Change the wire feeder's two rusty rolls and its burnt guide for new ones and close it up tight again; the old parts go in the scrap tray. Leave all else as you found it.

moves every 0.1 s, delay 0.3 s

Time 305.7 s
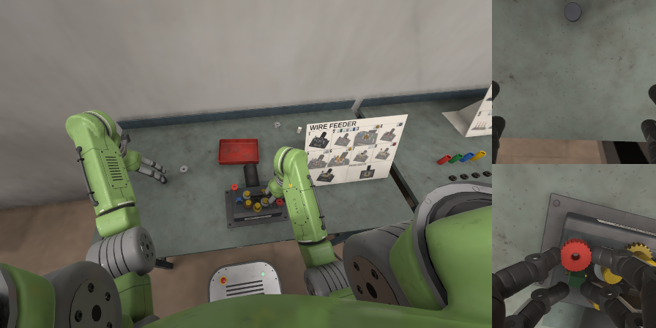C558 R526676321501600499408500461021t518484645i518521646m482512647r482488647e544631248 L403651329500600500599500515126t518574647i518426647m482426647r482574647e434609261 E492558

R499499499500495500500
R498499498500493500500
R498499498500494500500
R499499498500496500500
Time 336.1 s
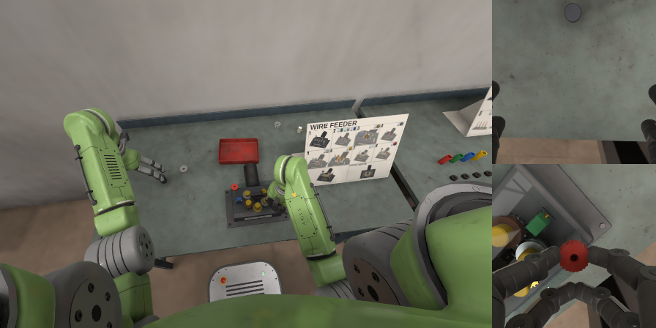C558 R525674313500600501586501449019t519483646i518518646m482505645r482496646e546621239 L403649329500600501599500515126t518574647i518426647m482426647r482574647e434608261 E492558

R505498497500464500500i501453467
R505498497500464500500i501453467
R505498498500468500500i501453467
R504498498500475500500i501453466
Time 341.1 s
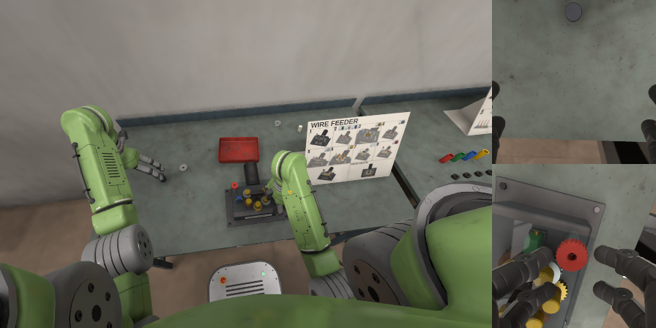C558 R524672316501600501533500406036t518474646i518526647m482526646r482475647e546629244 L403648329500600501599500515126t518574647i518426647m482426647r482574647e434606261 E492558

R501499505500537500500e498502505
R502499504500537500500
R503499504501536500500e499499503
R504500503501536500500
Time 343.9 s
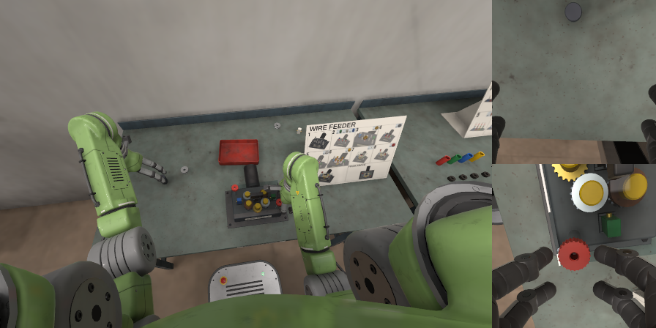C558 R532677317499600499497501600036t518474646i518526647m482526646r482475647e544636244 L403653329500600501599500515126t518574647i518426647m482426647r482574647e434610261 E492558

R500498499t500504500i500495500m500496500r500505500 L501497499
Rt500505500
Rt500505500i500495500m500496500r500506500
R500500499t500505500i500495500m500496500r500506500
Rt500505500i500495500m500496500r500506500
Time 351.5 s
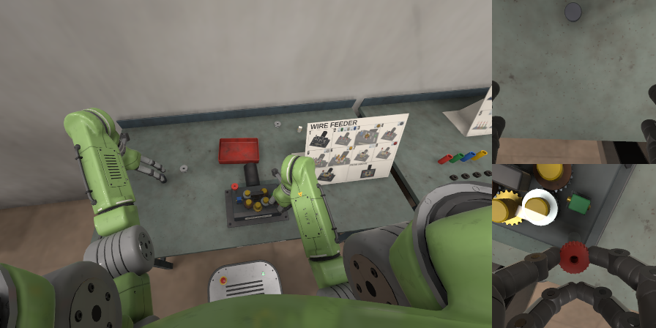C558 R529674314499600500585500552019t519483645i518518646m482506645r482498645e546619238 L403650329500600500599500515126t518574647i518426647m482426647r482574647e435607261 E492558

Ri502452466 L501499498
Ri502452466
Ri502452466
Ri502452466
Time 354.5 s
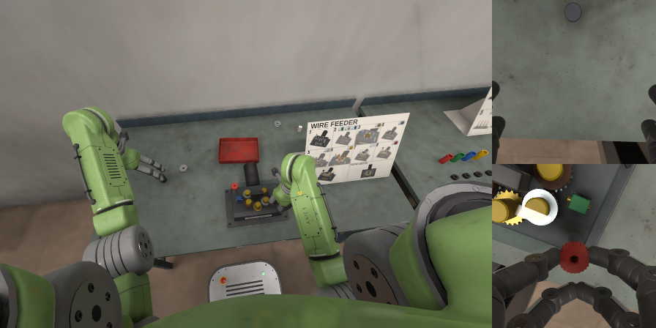C558 R529673313499600500585501552019t518483645i518518646m482506645r482498645e546619239 L403649329500600500599500515126t518574647i518426647m482426647r482574647e434607261 E492558

Ri503452465
Ri502452465
Ri502452465
Ri502452466
Ri502452466
Ri502452465
Ri502452465
R500496499i502452465
Ri502452465
Ri502452465
Ri502452465
Ri502452465
Ri502452465
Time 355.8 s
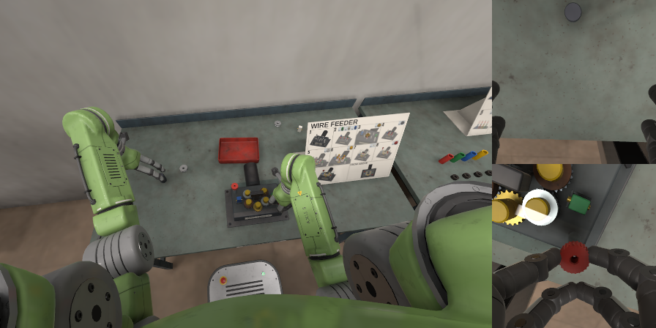C558 R529673313499600500585501552019t518483645i518518646m482506645r482498645e546619239 L403649329500600500599500515126t518574647i518426647m482426647r482574647e434607261 E492558

Ri502452465
Ri502452465
Ri502452465
Ri502452465
Ri502452465
Rt500526487i502461477m500464475r500536473
R501498499t500509497i501485495m500486494r500514493
R501500499t500499500i500500501m500500501r500500501
R500501499t500499500i500501500m500501500r500499500
R500502500500501500500t500499499i500502499m500501499r500499499
R500502499500507500500t500499500m500501499r500499499
R499502499500516500500t500495500i500505500m500506500r500494500
R497501498500526500500t500489500i500509500m500515500r500484500
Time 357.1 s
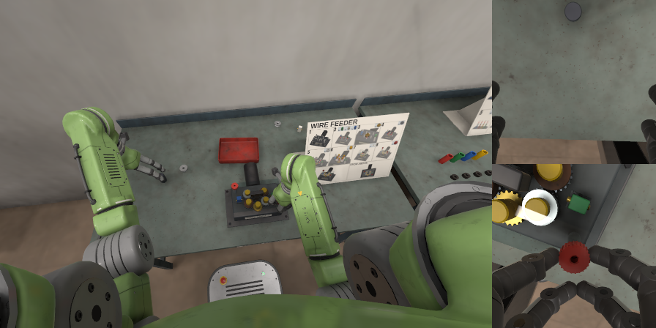C558 R529673314499600500585500552024t518481646i518520647m482509647r482495647e546619239 L403649329500600501599500515126t518574647i518426647m482426647r482574647e434607261 E492558

R495500498500533500500t501490500i500507500m500515500r500481500 L500499499
R494499498500536500500t501496500i500503500
R494499498500536500500t500502500i500498500
R495499499500536500500t500504501
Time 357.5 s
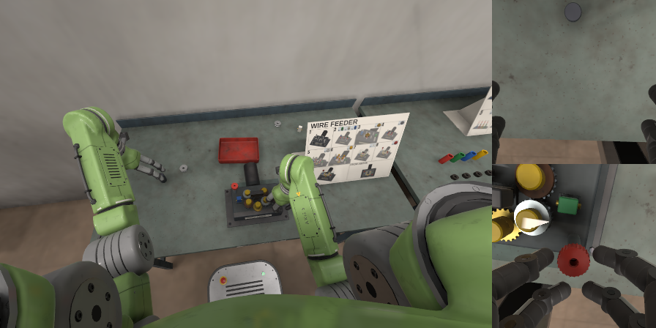C558 R528674314499600500597500525038t518473646i518526646m482518646r482486646e546621239 L403649329500600500599500515126t518574647i518426647m482426647r482574647e434607261 E492558

R495500500500537500500
R495499502500537500500
R495498502501536500500
R496498502500536500500
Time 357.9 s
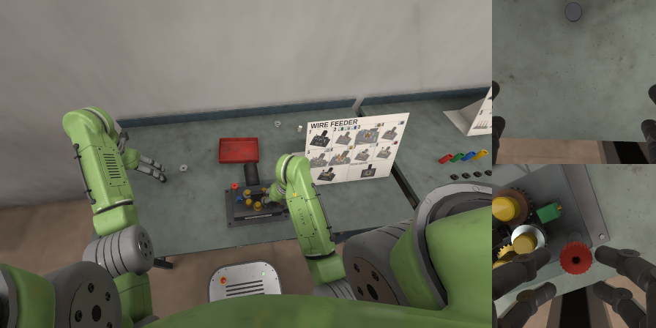C558 R526673314500600501596500471037t518473646i518526646m482525646r482475646e546624240 L403649329500600501599500515126t518574647i518426647m482426647r482574647e434607261 E492558

R496499503500536500500
R497500504500536500500
R498500504500536500500
R499500504500537500500
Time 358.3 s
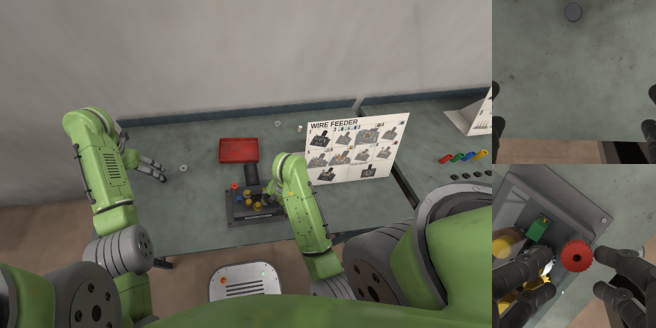C558 R524673315500600501566500425036t518474647i518526646m482525646r482475646e546627243 L403649329500600501599500515126t518574647i518426647m482426647r482574647e434607261 E492558

R499500504500537500500
R500500504500536500500
R500499504500536500500
R501499505500536500500
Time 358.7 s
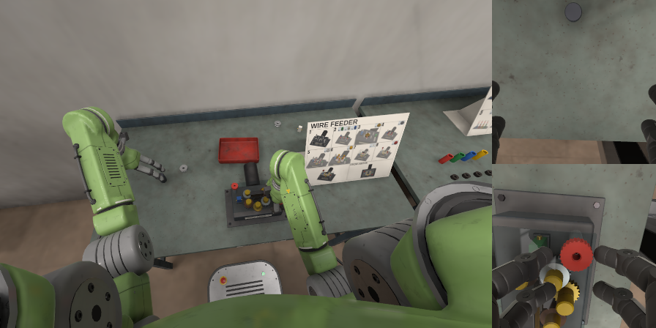C558 R523673317501600500517500401036t518474647i518526646m482525646r482475646e545630246 L403649329500600501599500515126t518574647i518426647m482426647r482574647e434607261 E492558

R502500505500536500500
R504500504500536500500e499501504
R504499504500536500500
R505499503500537500500e499499503
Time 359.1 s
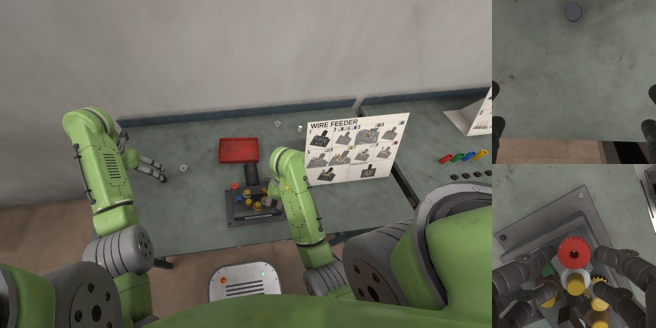C558 R523673319501600500463500407036t518474647i518526646m482525646r482475646e544633249 L403649329500600501599500515126t518574647i518426647m482426647r482574647e434607261 E492558

R506499503501537500500
R506499502501536500500e500498500
R506499501500536500500
R506499500500536500500e500498501
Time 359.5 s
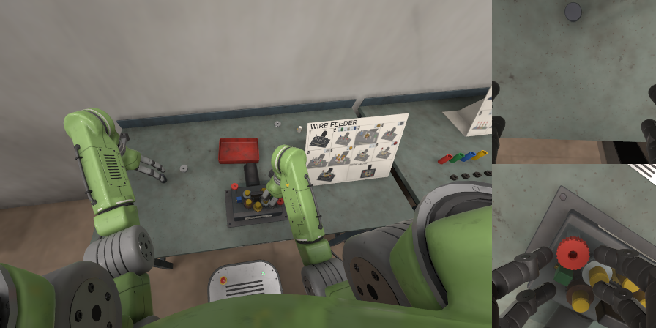C558 R525674321501600499420500440036t518474647i518526646m482525646r482475646e544634250 L403650329500600500599500515126t518574647i518426647m482426647r482574647e434607261 E492558

R505500500500536500500
R505500499500536500500e500499499
R506500498500537500500
R507499497500537500500
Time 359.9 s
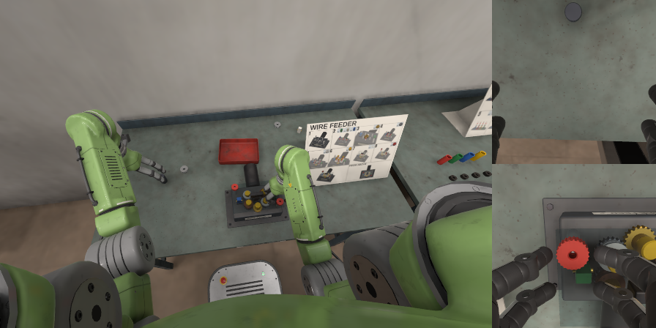C558 R527675322501600499400501491036t518474647i518526646m482525646r482475646e544635250 L403651329500600501599500515126t518574647i518426647m482426647r482574647e434608261 E492558

R506500496500536500500e500500497
R505500496500536500500 Le500503501
R505500495500537500500e501498496
R505499495500537500500
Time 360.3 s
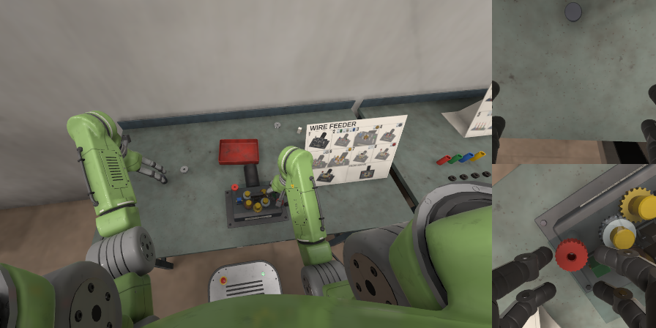C558 R530676321500600499410501544036t518474647i518526646m482525646r482475646e544637250 L403652329500600500599500515126t518574647i518426647m482426647r482574647e435609261 E492558

R504499494500536500500e501498495
R502501494500536500500
R502500494500535500500e501499495
R502499495500529500500
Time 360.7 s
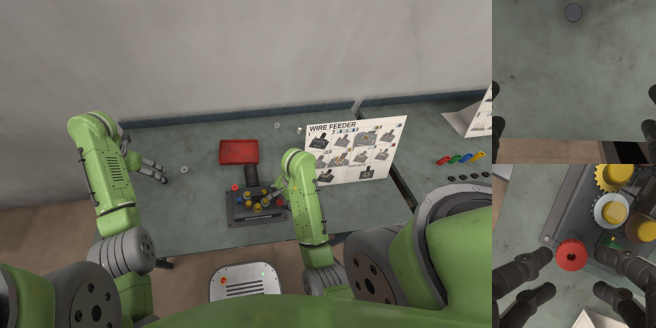C558 R531677320500600499447501585036t518474647i518526646m482525646r482475646e544637248 L403652329500600501599500515126t518574647i518426647m482426647r482574647e434609261 E492558

R501500496500521500500
R500500498500511500500
hold
hold
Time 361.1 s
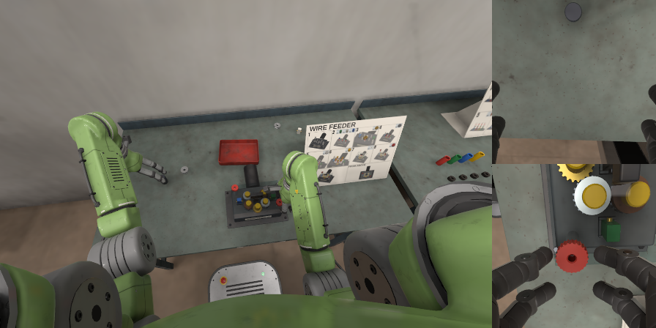C558 R532677318499600499491501600036t518474647i518526646m482525646r482475646e544637246 L403653329500600500599500515126t518574647i518426647m482426647r482574647e434610261 E492558

hold
hold
R501499498
R501497498
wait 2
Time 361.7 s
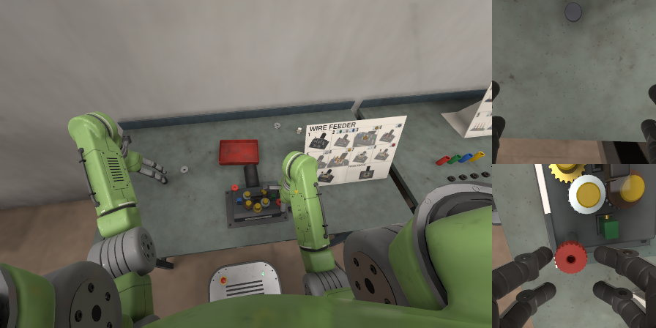C558 R532677318499600499497501600036t518474647i518526646m482525646r482475646e544638245 L403653329500600501599500515126t518574647i518426647m482426647r482574647e434610261 E492558

R500497499t500502500 L500497499
R500498499t500506500i500496501m500496501r500504501
hold
Rt500506500i500496500m500495500r500504500
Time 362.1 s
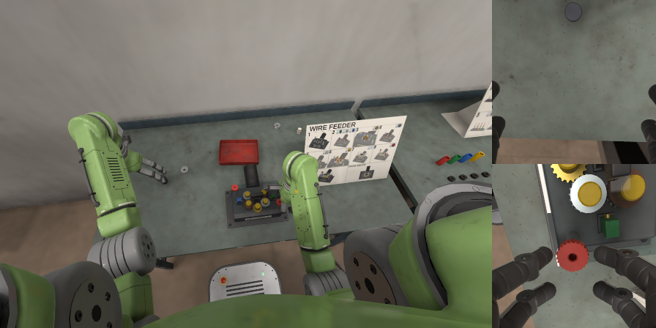C558 R532676317499600499497501600036t518474647i518526646m482525646r482475646e544637245 L403653329500600500599500515126t518574647i518426647m482426647r482574647e434610261 E492558

Rt500506500i500494500m500494500r500506500
Rt500501500m500494500r500506500
Ri500495500m500494500r500505500
Ri500500499m500494500r500506500
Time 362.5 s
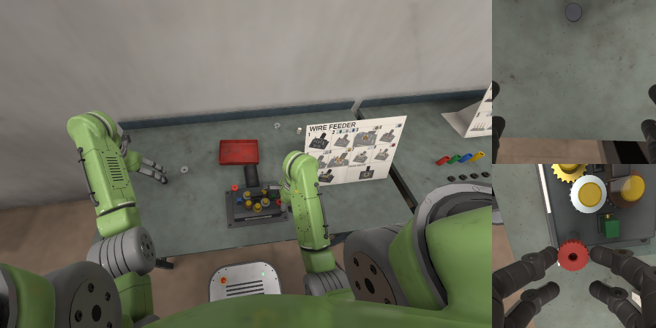C558 R532676317499600499497501600026t518480647i518522647m482521647r482478647e544637245 L403652329500600501599500515126t518574647i518426647m482426647r482574647e434609261 E492558

Rm500494499r500506499
Rt500501499m500494500r500506500
Rm500495500r500505500
Rm500495500r500505500
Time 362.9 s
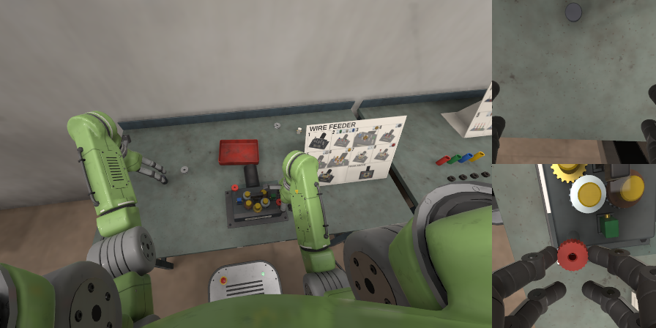C558 R532676317499600499497501600024t518479647i518520647m482514647r482485647e544637245 L403652329500600500599500515126t518574647i518426647m482426647r482574647e434609261 E492558

Rm500494500r500505500
Rm500498500r500503500
R500500500t500515495i500481493m500482490r500518490
R500501500t500528486i500463480m500465474r500535475
